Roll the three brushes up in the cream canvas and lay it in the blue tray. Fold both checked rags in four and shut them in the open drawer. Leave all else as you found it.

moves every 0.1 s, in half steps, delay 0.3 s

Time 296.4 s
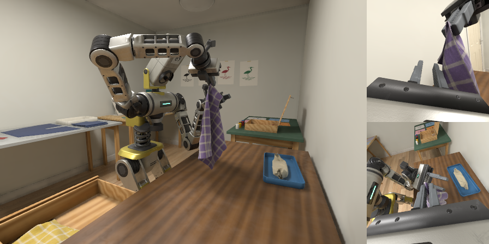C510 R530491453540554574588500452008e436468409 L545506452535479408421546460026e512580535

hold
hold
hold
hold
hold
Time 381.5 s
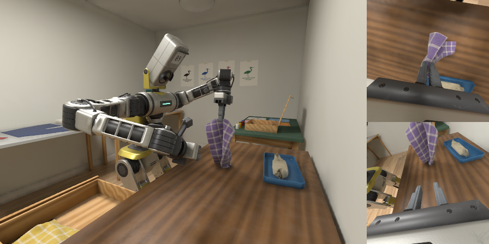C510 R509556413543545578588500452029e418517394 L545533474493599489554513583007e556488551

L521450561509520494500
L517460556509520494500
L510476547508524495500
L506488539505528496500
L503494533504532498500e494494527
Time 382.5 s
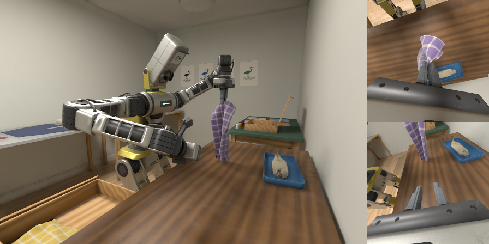C510 R509556413543545578588500452029e418517394 L553515501500600501586500550005e553480570

L489496529502536501497e491490530
L487496527502536501504e494498525
L489498524500536500500e498506522
L489498524500536500500
L487498525500536500500e496504521
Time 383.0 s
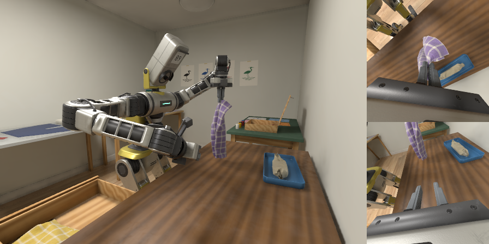C510 R509556413543545578588500452029e418517394 L550514510500600501598500517005e552480578

L486500522500536500500e489494524
L487500520500536500500e491496522
L489498521500536500500e495504518
L489498521502534501500
L488500519500534500500
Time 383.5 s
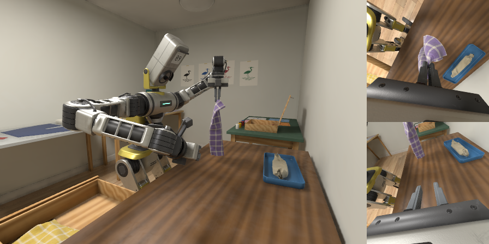C510 R509556413543545578588500452029e418517394 L547514516500600500598500482005e551481584

L489502517500534500500
L491500518500534500500
L491500518500534500500
L489500517500532500500e492498516
L490500515502532501500e487490517
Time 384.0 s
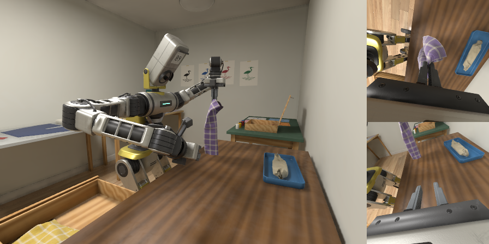C510 R509556413543545578588500452029e418517394 L544514522500600500587500451005e550483589

L490500515500532500500e490496515
L491502514500530500500
L491502514500528500500
L490502512500528500500
L490500512500528500500
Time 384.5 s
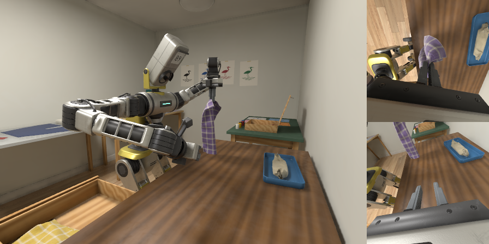C510 R509556413543545578588500452029e418517394 L541514526500600500568500426005e548483593

L491500511500526500500
L492502509500526500500
L492502509502524501500
L492502509500524500500
L492502509500522500500
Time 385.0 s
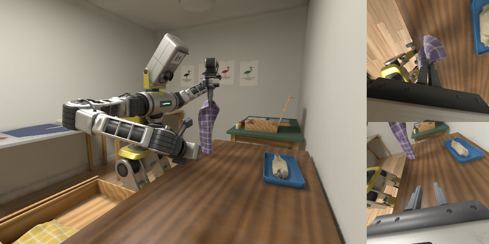C510 R509556413543545578588500452029e418517394 L539514529501600500546500411005e549486596

L493500507500520500500
L494500506500520500500
L494502506500518500500e496500507
hold
L497500501500502500500
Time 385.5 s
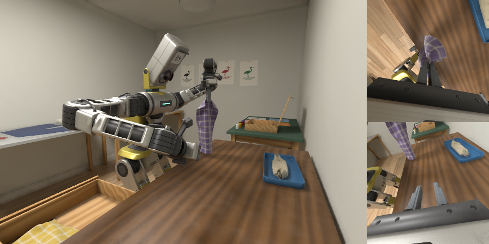C510 R509556413543545578588500452029e418517394 L537515532501600500526500403005e549488597

hold
L500500500
hold
hold
hold
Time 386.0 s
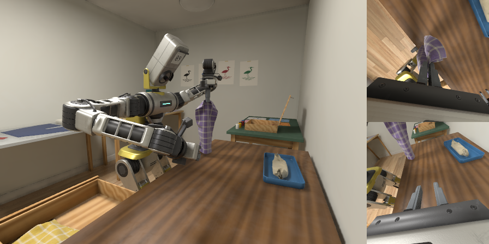C510 R509556413543545578588500452029e418517394 L536515532500600500520500402005e548488598

hold
hold
hold
hold
hold
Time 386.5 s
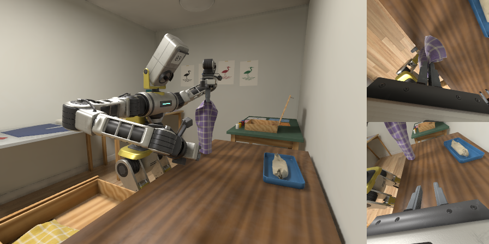C510 R509556413543545578588500452029e418517394 L536515532500600500520500402005e548488598

hold
hold
hold
hold
hold
hold
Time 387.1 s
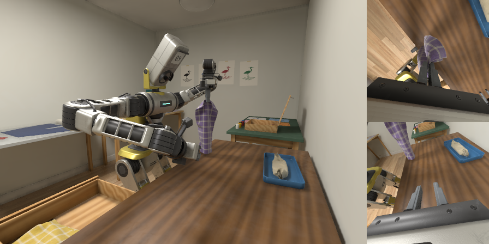C510 R509556413543545578588500452029e418517394 L536515532500600500520500402005e548488598

hold
L502510489
L504520479
L506526473
L506528473
L508528469
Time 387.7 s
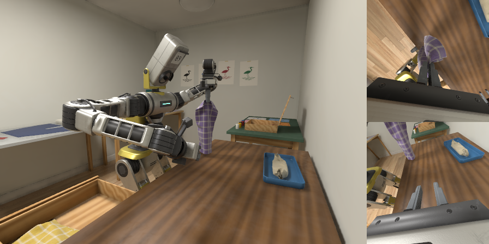C510 R509556413543545578588500452029e418517394 L536516531500600500520500402005e549488597

L507528467
L507530462497500501500
L509530460
L508532458497502501500
L510532454e511500467
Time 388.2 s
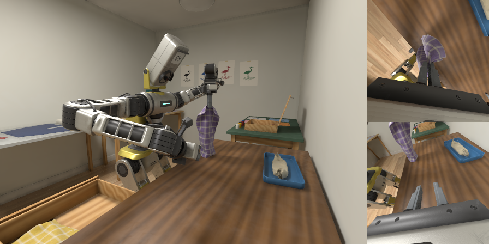C510 R509556413543545578588500452029e418517394 L538524523500600500520500402005e552489591

L511530453497500498500
L511530450495500497500
L510532447496500500500
L511532445496500500500
L511532445
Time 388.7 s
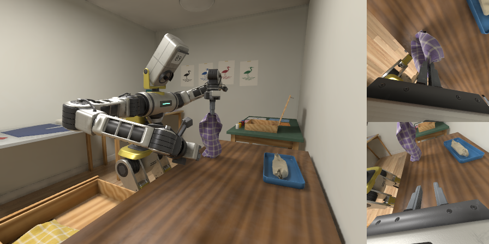C510 R509556413543545578588500452029e418517394 L540532511500600498519498402005e556490581

L511530445496500500500
L511530445
L512530444496500500500
L512530444
L512530444497500498500e500506452
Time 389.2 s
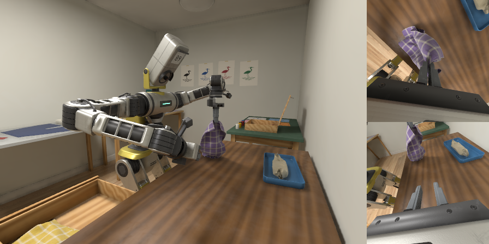C510 R509556413543545578588500452029e418517394 L543541496501600495519495402005e559494569

L513528442497500498500
L512526444
L512526444496500500500
L512524444
L511524445496500500500
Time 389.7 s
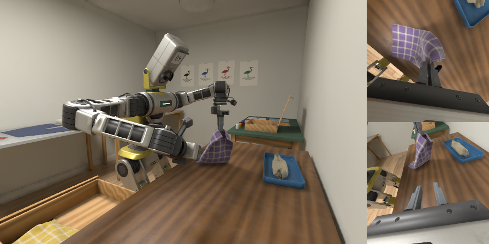C510 R509556413543545578588500452029e418517394 L546550480502600492519492402005e559497555

L511524445
L512522448497500498500
L511522450
L511520450
L509518452497500501500
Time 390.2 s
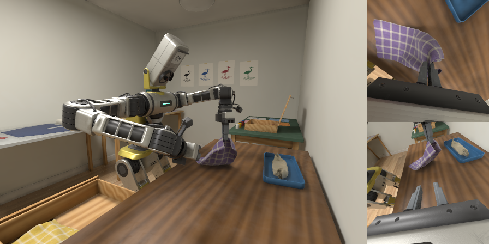C510 R509556413543545578588500452029e418517394 L549557464502599490519489402005e557502542

L510518454496500500500e484510462
L509516456e481506462
L507516459
L507514462498500499500
L508512465497500498500
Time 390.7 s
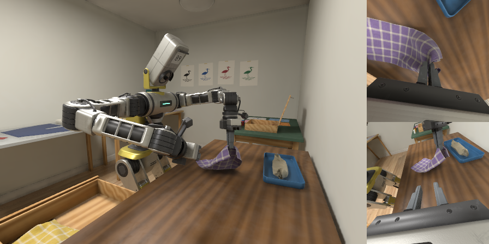C510 R509556413543545578588500452029e418517394 L552562451502599487519487403005e553506530

L507510471
L504506483
hold
hold
hold
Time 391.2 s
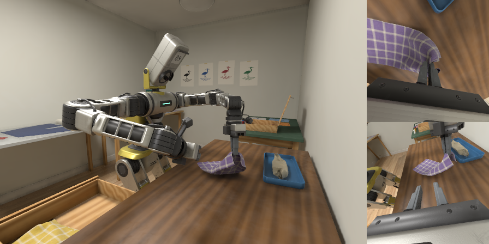C510 R509556413543545578588500452029e418517394 L554566441503599486519486403005e548509521

hold
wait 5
L499504509496500500500
L495510518489500498500
L494512525487500499500
L493512526487500499500
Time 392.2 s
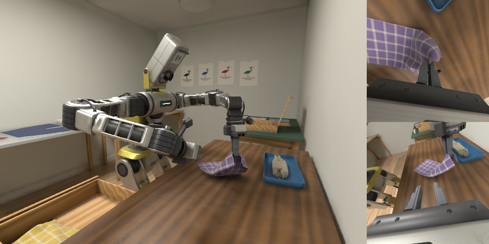C510 R509556413543545578588500452029e418517394 L554566440503599485519485403005e547509520

L492514528485500498500
L491514532485500498500
L490512534485500498500
L489512536483500496500e520502558
L490512539482500495500e518502561
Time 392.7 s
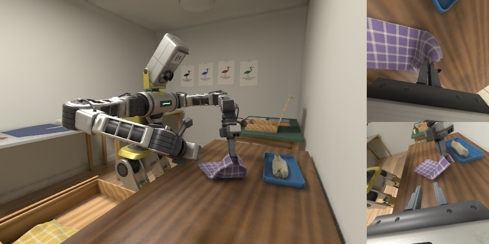C510 R509556413543545578588500452029e418517394 L552570447506596472519471406004e555510533

L490510541481500497500e516506565
L489512543482500498500e512508567
Re500502500 L488510542483500496500e509512565
L488510542482500495500e508520566
L489510543479500496500e503522566
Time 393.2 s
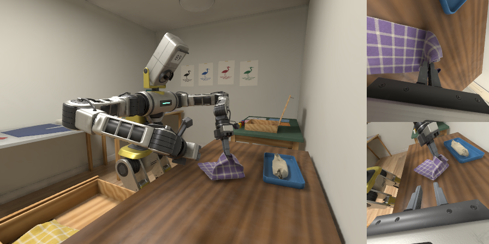C510 R509556413543545578588500452029e419517394 L550573458508589456518455412004e561512550

Re499506502 L489516543481500497500e499526565
L489518540482500495500
L490520539482500495500
L490524539481500497500
L491524537482500495500
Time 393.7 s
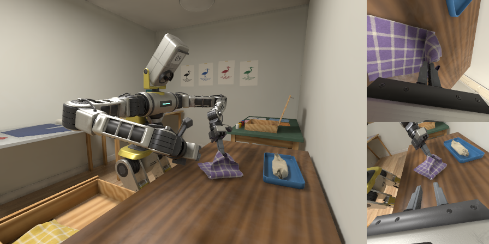C510 R509556413543545578588500452029e419517394 L547576470512579440516439422004e562517568

L492526535482500495500
L494526532483500496500
L495524530483500496504
L494524527485500498500
L494524527488500497500
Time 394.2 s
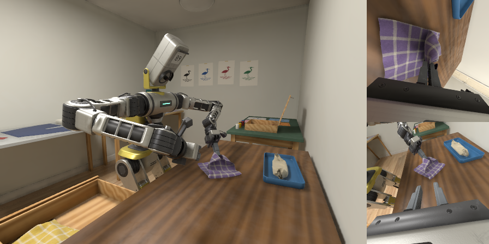C510 R509556413543545578588500452029e419517394 L544583480514567427513426434004e558528586

L494524525488500497500
L496522521488500497500
L498522518489500498500
L498518515492500497500
L498512511
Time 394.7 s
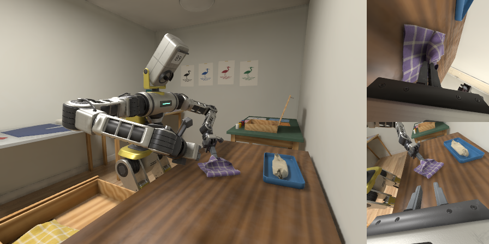C510 R509556413543545578588500452029e419517394 L542590488516556419511417445004e551537599

hold
hold
hold
hold
hold
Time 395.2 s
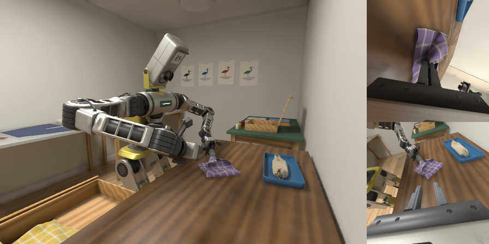C510 R509556413543545578588500452029e419517394 L542593491517552416510415449004e546541604

hold
hold
hold
L500500500500500500520
hold
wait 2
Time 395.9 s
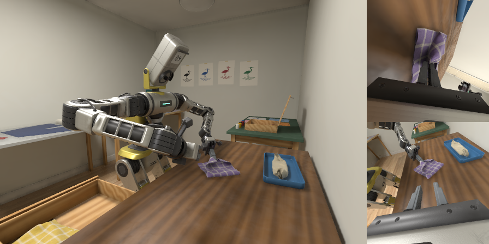C510 R509556413543545578588500452029e419517394 L542593490517552416510415449004e546541604

hold
hold
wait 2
L497498512
L494496527502500501500
L493494533503500502500
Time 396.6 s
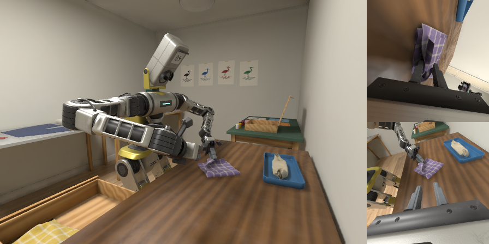C510 R509556413543545578588500452029e419517394 L542593490517552416510415449024e546541604

L491492532506500502500
L492486531511500502500
L494480527517500504500
L497476524518500505500
L496476517515500502500
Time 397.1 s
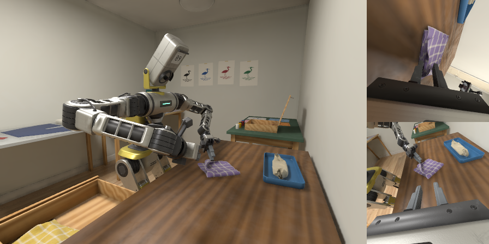C510 R509556413543545578588500452029e419517394 L540592498516556419511417445024e544537609

L496486510509500501500
hold
hold
L501500498
R501500503500500500490
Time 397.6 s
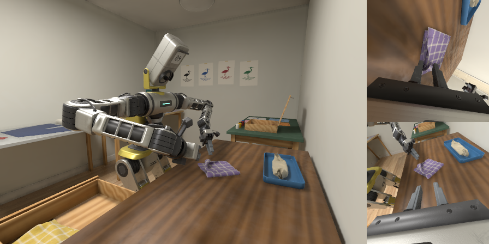C510 R509556413543545578588500452029e419517394 L539586503515566426513425436024e545528611

R506504513494496498500 L502496504
R511506524488490497500 L502494508
R514508530484488495500 L502494508502500501500
R516508534483488494500 L504492509
R518510535480488494500 L502490511
R519510538480486494500 L501490513
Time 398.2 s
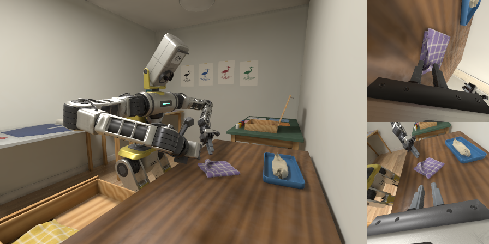C510 R510557416540548578590497456019e420517393 L540586504515566426513425436024e544527612

R520512539480484494500 L503492514502500501500
R522512540478484493500 L504490512
R521512542477484492500 L506488513503500499500
R521514542474484493500 L504490517
R523514543474482493500 L504490517
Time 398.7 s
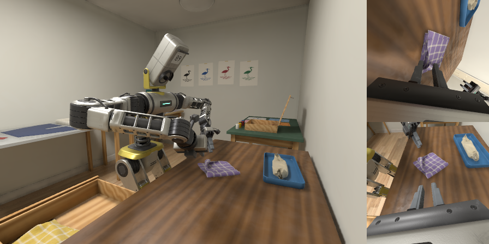C510 R515560426533560572594485470019e426516392 L540583507514567427514426435024e542524615

R524516544474482493500e547484501 L506488516502500501500
R524516544474482493500e547480501 L508488517
R523516543474480493500e550484503 L508490517502500501500
R523518543472480492500e557482508 L508488517502502501500
R524516544472480492500e556480509 L510488518503502499500
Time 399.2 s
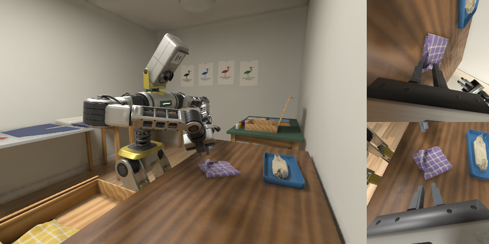C510 R522564438527575561596473491019e437514392 L542580511514568428514427433024e538521619

R523516543474478493500 L510488518e480492516
R523516543477476495500 L508486517e480488516
R523516543478472498500 L508486517
R522516544478470500500 L508488517
R520514546480470502500 L508488517
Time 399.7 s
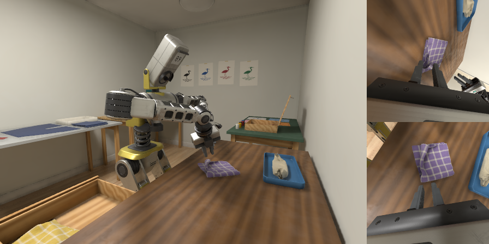C510 R528569450522587544593468518019e453509394 L544577516514569429513428432024e532519624

R520514546482470503500 L508488517
R520514543482472503500 L506486516
R521516542481472500500 L506486516
R518516540481472500500 L508488517
R514518537482472503500 L508488517
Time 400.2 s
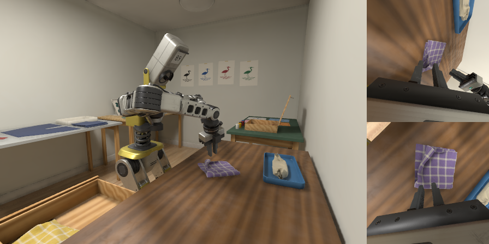C510 R534573463511595531583475549019e473505402 L546573521514569429513428432024e526517628

R515518533483472501500 L508488517
R514518530483474501500 L509488520
R512520526483476501500 L510490521
R509522523485476502500 L512490522
R506524516487478501500 L512488522e473508509
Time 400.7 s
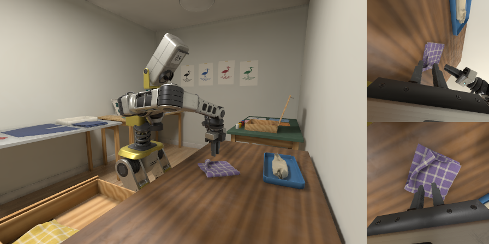C510 R539578473503599515567487573019e489505415 L549569525514569429513428432024e520517632

R503526514488480500500 L511488524
R500534514493486500500 L512488529497498501500
R499544513497492501500 L515490533494498498500
R495550511500494500500 L515490533494500498500
R494548510501494498500 L513490532496500500500
